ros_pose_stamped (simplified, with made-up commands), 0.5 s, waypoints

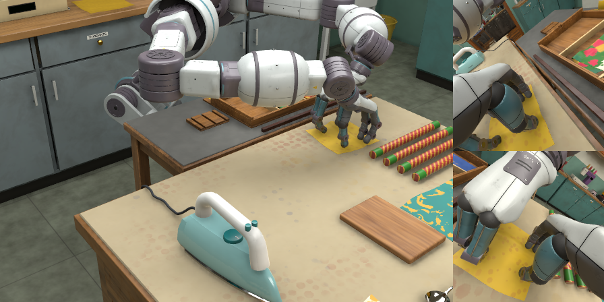R 712 -433 21, -1 1 -100, 68 73 0, 47, tips 21 24 153, 30 91 155, 6 92 154. L 631 -357 21, -1 -1 -100, 68 73 -1, 47, tips 21 -24 154, 30 -92 155, 6 -91 155. Base. Camera 762 -1879 808, -25 82 -51, 96 29 0
right_pose: {position: {x: 0.7120, y: -0.4326, z: 0.0206}, orientation: {x: -0.365, y: -0.931, z: -0.003, w: 0.006}}
right_gripper: {position: 0.0475}
right_thumb: {thumb_x: 0.0210, thumb_y: 0.0239, thumb_z: 0.1530}
right_index: {index_x: 0.0300, index_y: 0.0915, index_z: 0.1546}
right_middle: {middle_x: 0.0059, middle_y: 0.0921, middle_z: 0.1545}
left_pose: {position: {x: 0.6311, y: -0.3572, z: 0.0211}, orientation: {x: -0.366, y: -0.931, z: 0.005, w: 0.004}}
left_gripper: {position: 0.0471}
left_thumb: {thumb_x: 0.0211, thumb_y: -0.0241, thumb_z: 0.1535}
left_index: {index_x: 0.0299, index_y: -0.0917, index_z: 0.1546}
left_middle: {middle_x: 0.0058, middle_y: -0.0915, middle_z: 0.1547}
base: {forward: 0.0000, left: 0.0000, turn_left: 0.000}

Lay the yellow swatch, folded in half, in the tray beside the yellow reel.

right_pose: {position: {x: 0.7121, y: -0.4328, z: 0.0195}, orientation: {x: -0.365, y: -0.931, z: -0.003, w: 0.007}}
right_gripper: {position: 0.0289}
right_thumb: {thumb_x: 0.0211, thumb_y: 0.0350, thumb_z: 0.1531}
right_index: {index_x: 0.0300, index_y: 0.0808, index_z: 0.1546}
right_middle: {middle_x: 0.0059, middle_y: 0.0819, middle_z: 0.1543}
left_pose: {position: {x: 0.6311, y: -0.3574, z: 0.0192}, orientation: {x: -0.366, y: -0.931, z: 0.005, w: 0.004}}
left_gripper: {position: 0.0281}
left_thumb: {thumb_x: 0.0210, thumb_y: -0.0353, thumb_z: 0.1536}
left_index: {index_x: 0.0299, index_y: -0.0811, index_z: 0.1547}
left_middle: {middle_x: 0.0058, middle_y: -0.0807, middle_z: 0.1547}
base: {forward: -0.0001, left: -0.0001, turn_left: 0.000}
